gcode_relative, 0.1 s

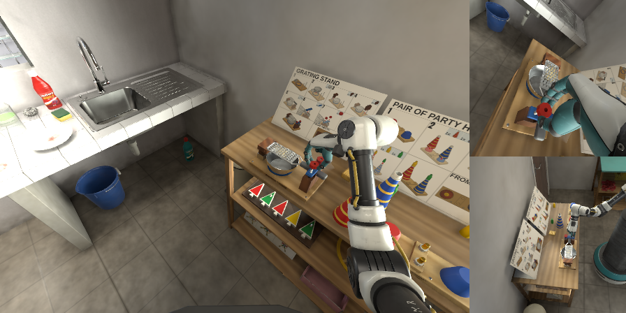R 561 -276 160, 0 0 -100, 82 57 0, 21, tips 14 26 124, 23 62 125, 6 63 126, -10 43 56, -22 42 51. Base. Head -1 43. Camera 91 -5 657, 71 -1 -70, -1 -100 0

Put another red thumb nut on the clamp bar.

G91 G1 X0.1 Y0.1 Z-2.1 A0.0 B0.0 C0.0 S6.2
